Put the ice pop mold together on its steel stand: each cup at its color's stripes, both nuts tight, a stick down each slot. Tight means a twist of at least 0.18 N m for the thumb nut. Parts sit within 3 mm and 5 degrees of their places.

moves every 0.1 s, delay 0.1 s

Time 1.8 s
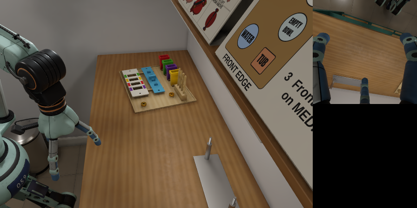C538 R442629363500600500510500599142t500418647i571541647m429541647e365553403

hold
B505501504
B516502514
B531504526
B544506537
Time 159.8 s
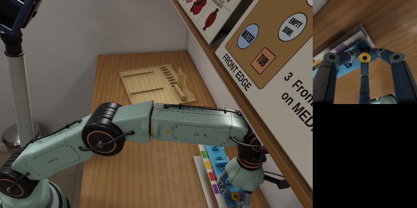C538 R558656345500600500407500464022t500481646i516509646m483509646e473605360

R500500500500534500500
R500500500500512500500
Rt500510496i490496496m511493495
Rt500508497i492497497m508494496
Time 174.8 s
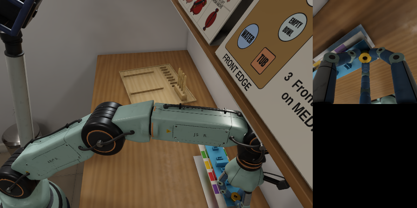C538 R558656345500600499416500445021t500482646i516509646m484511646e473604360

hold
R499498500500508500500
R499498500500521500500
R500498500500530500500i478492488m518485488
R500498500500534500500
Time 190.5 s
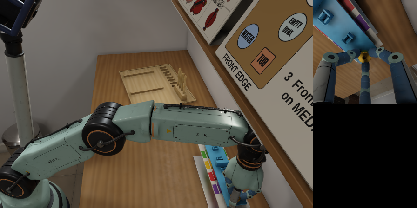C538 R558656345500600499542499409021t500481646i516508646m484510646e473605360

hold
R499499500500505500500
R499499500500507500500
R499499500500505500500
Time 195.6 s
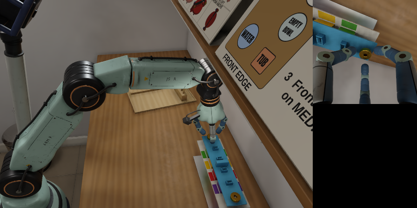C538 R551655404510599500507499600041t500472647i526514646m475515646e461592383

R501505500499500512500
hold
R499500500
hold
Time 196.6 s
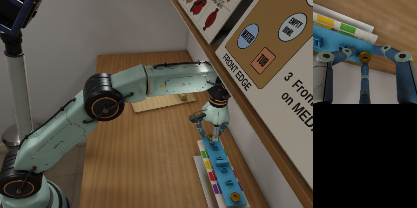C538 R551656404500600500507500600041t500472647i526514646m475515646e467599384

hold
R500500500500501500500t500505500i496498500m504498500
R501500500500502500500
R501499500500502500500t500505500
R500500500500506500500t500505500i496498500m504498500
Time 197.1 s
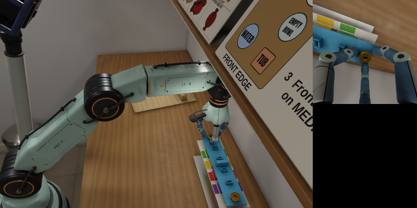C538 R551656404500600500509500600034t500476647i523513646m478513646e467599384

R500500500499525500500t500505500i496498500m504498500
R500500500499544500500t500505500m504498500
R500500500500553500500t500505500i496498500m504497500
R500500500500555499500t500500499i500501500m504497500
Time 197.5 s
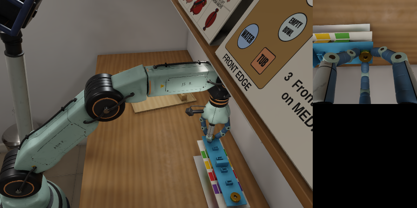C538 R551656404500600499561501579025t500481647i519511647m482511646e467599384

R500500501500555499500t500499499
R500500501500555500500t500506498i493498498m504497498
R500500500500554500500t500515494i486492493m512493493
R500501500500555500500t500520491i479488488m519487488
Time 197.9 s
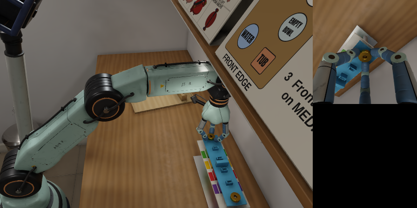C538 R551656404500600499600500508023t500481647i518510646m485511646e467599384

R500500501500555499500t500518492i481489490m516488490
R501500500500553499500t500515493i484491492m513489492
R501500500500540500500t500517492i483490491m515488490
R501500500500525500500t500519491i480489489m517486489
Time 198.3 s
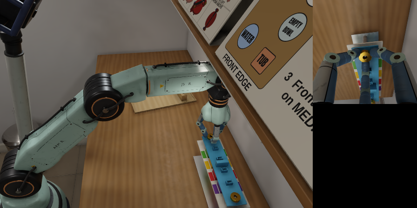C538 R551656404500600499579500439022t500481647i517510646m485510646e467599384

R501500500500512499500t500520490i479488488m518486488
hold
Ri480488488
hold
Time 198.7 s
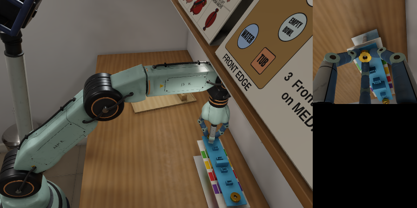C538 R551656404500600499572500430021t500482647i517510646m485510646e467599384

R501500500500501500500
R501500500500510500500
R501500500500520500500m518485487
R501500500499524500500
R501500500499525500500
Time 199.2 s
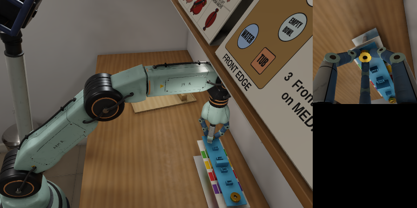C538 R551656404500600500557500418021t500482647i517510646m485510646e467599384

R501500500500525499500
R501500500500523499500
R501500500500514500500
R501500500500505500500
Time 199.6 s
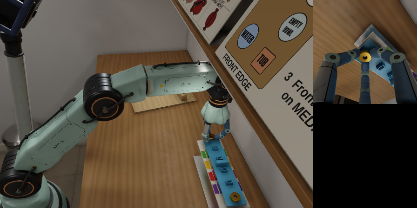C538 R551656404500600499525499403021t500482647i517510646m485510646e467599384

hold
hold
R501500499500510500500m517484487
R501500499500520500500
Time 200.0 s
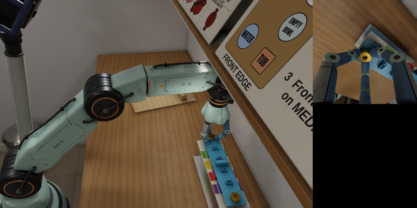C538 R551656404500600500521500402021t500482647i517510646m485510646e467599384

R501500500499523500500
R501500500499523500500
R501500499500523499500
R501500499500521499500
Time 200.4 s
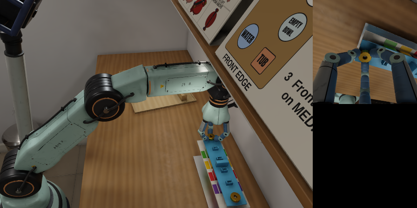C538 R551656404500600499487499401021t500482647i516510646m484509646e467599384

R501500499499513500500
R501500499499505500500i481487489
hold
hold
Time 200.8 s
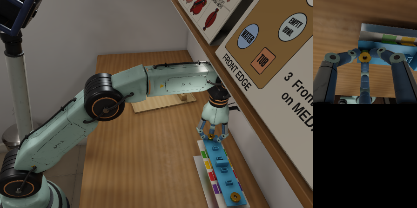C538 R551656404500600499471499404021t500481647i516510646m484509646e467599384

R501500499500514500500
R501500499500528500500
R501500499500533500500
R501500499499531500500
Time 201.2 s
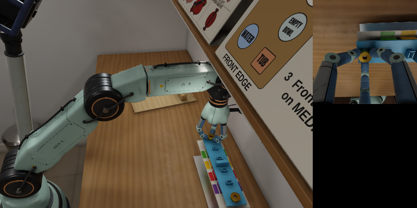C538 R551656404500600500446500416021t500481647i517510646m484509646e467599384

R501500499499519500500
R501500499500507500500
hold
hold
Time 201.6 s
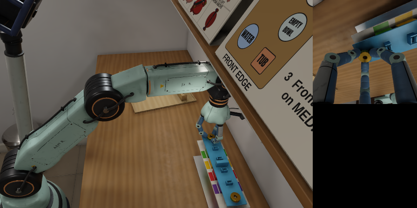C538 R551656404500600499428499430021t500482647i517510646m484509646e467599384

R501500499499508500500
R501499499499517500500
R501500499500520500500
R500500499500518500500
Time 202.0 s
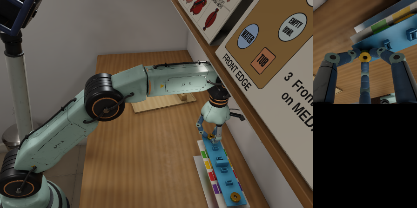C538 R551656404500600499418499443021t500482647i517509646m484510646e467599384

R500499499500511500500i481487488m517483488
hold
hold
Rt500515493i485490491m514489491
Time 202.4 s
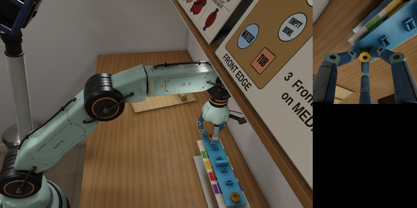C538 R551656404500600500411500454021t500481647i517509646m484509646e467599384

R501500499500495500500t500505498i495497498m505495498
R501500499500475500500t500499500i501501500m499500500
R500500499499454500500t500497500i503501500m497501500
R500500499499444500500t500495500i505501500m497503499
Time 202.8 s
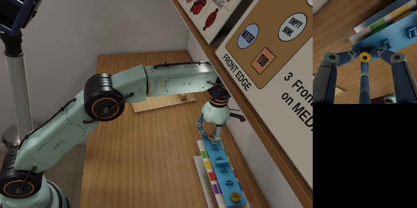C538 R551656404500600499433499425025t500479647i518511646m481509647e467599384

R500500500500443500500
R500500500500443500500i501501500
R500500500500443501500i500501500m499501500
R500500500500443501500t500499500m499500501
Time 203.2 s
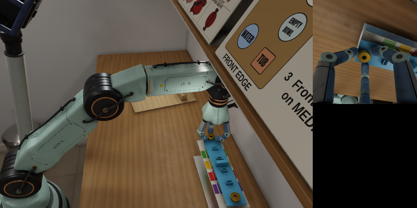C538 R551656404501600498503498400032t500476647i521512646m480512646e467599384

R501500499500444500500i501501501m499500501
R500500499500443500500m499500501
R500500500500443501500i501500500
R500500500500443501500
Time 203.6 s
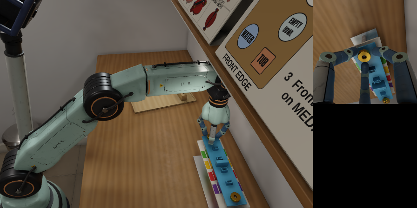C538 R551656404501600499584499446034t500475647i522513647m479512647e467599384

R500500500500447501500
R500500500500467500500
R500500500
hold
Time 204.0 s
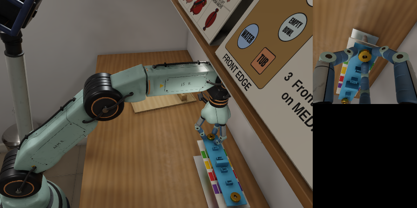C538 R551656404501600499600499495034t500475647i522512646m479512647e467598384

R500500500500500501500
hold
hold
R499500501501501500500t500506500i496498501m505497500
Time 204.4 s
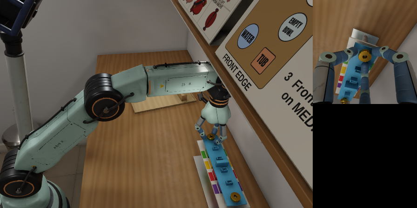C538 R552656404500600499600500495034t500475647i522512646m479512647e467599384

R499500501501502500500
R500500501500503500500t500506500i496498500
R500500501500504500500t500506500i494497500m505497500
R500500500500511500500t500502499i498499499m502499499
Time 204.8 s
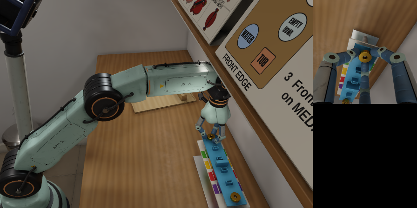C538 R551656404500600500600500490025t500480648i518510647m482510647e467599384

R500500500500518500500t500508496i490494495m510494495
R500501500500520500500t500514492i482490489m517489489
R500500500500518500500t500514493i482492490m516489490
R500500500500511500500t500513494i483493491m515489491
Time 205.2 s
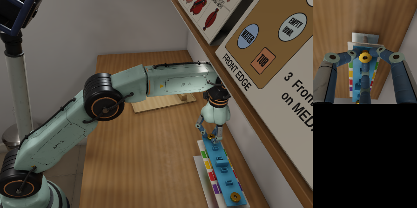C538 R551656404500600500593500464021t500482646i518508646m485511646e467599384

Rt500513494i481494491m514487491
Rt500515493i479493490m516485490
Rt500517492i477492488m518484488
R500499501500502499500t500517491i475492487m519483487
R500499501500509499500m518483487
